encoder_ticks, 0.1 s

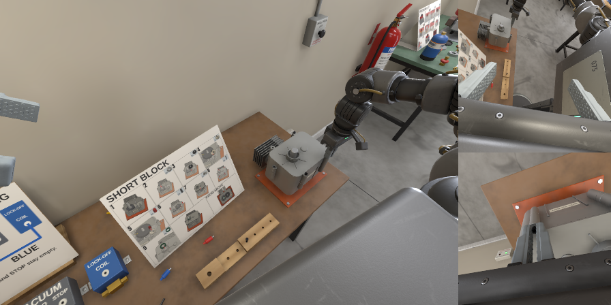R joints 69 74 -92 84 -67 -4 93, 409 -600 173, 0 0 -100, -12 99 0, 8. L joints 96 39 -38 132 -65 34 -47, 332 68 664, -13 -81 -57, -97 -3 26, 110. Torso joints 914. Base. Camera 118 -37 806, 57 -30 -77, -47 -88 0
2833,2891,1001,3009,1281,2008,3107,8,3136,2489,1617,3549,1311,2438,1519,110,914,0,0,2048

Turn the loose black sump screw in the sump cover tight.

2825,2890,1010,3009,1280,2006,3453,0,3137,2488,1616,3548,1311,2439,1518,110,914,0,0,2048
